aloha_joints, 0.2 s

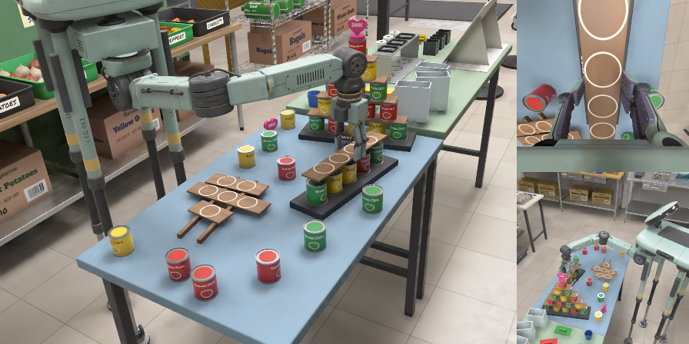R joints -7 99 -91 75 -81 91 -22, 655 433 110, 0 0 -100, 97 25 0, 57. Torso joints 607. Base. Camera 1637 -418 769, -76 43 -48, 53 84 -8
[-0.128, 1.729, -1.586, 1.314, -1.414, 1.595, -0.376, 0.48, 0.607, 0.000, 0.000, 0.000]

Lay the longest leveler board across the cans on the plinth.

[-0.128, 1.715, -1.597, 1.319, -1.425, 1.581, -0.374, 0.40, 0.607, 0.000, 0.000, 0.000]
